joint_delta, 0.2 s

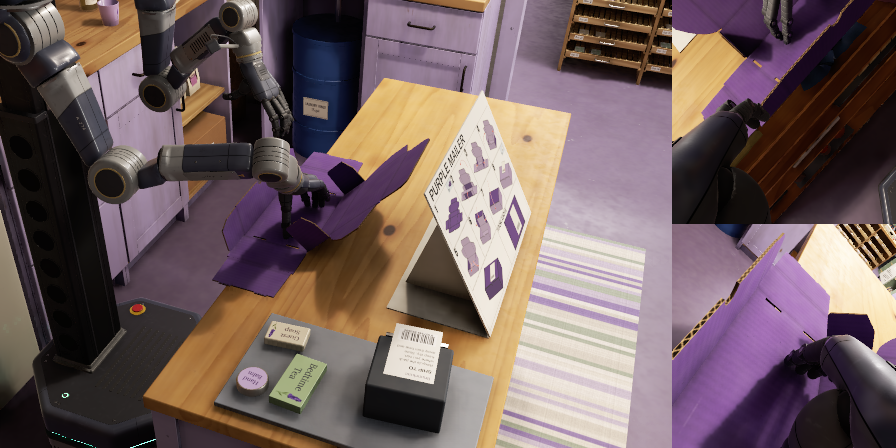R joints 3 35 -15 64 46 -84 -76, 534 -41 914, 9 3 -100, 5 100 4, 96, tips 15 -15 122, 21 105 124, 3 105 125, -12 107 121, -28 105 102. L joints 13 3 -11 129 13 -112 -11, 329 171 996, -27 0 -96, -92 30 26, 96, tips 15 36 106, 21 -129 107, 4 -131 108, -13 -131 104, -30 -124 84. Torso joints 687. Base. Camera 983 -1215 1810, -24 77 -59, 94 33 4

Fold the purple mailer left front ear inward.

R500499500484502504490500t500503501i500500500m502500500r500500500l500501500 L500506500495502496502500t500500500i500500500m500500500l500499499 B500500500
